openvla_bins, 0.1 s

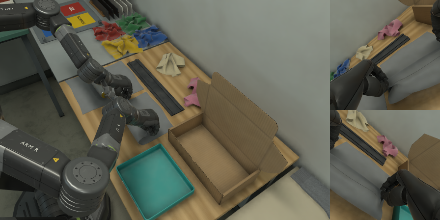R -69 74 987, 1 65 76, 84 -43 34, 0, tips 16 46 122, 21 57 126, 4 54 125, -12 49 121, -27 51 110. L -172 -50 1094, 1 65 76, -84 42 -34, 0, tips 14 -46 122, 17 -58 126, 4 -50 123, -13 -49 121, -28 -51 109. Base. Camera 841, 0 -65 -76

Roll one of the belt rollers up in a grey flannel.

130 128 130 128 128 128 0 128 128 128 128 128 128 128 128 128 128 128 128 128 128 128 129 128 130 128 128 128 0 128 128 128 128 128 128 128 128 128 128 128 128 128 128 128 128 128 128
